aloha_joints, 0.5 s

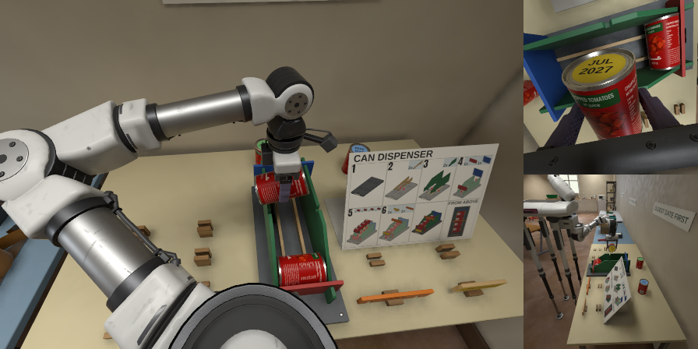R joints -55 105 72 130 67 93 13, 572 -82 254, 0 -2 -100, -100 2 0, 74. Torso joints 660. Base. Head -5 48. Camera 249 -7 650, 67 -6 -74, -9 -100 0
[-0.965, 1.825, 1.262, 2.270, 1.174, 1.616, 0.230, 0.68, 0.660, 0.000, 0.000, 0.000, -0.089, 0.838]

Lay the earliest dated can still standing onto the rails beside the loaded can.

[-0.675, 1.946, 1.395, 2.345, 1.153, 1.710, -0.091, 0.59, 0.660, 0.000, 0.000, 0.000, -0.090, 0.838]
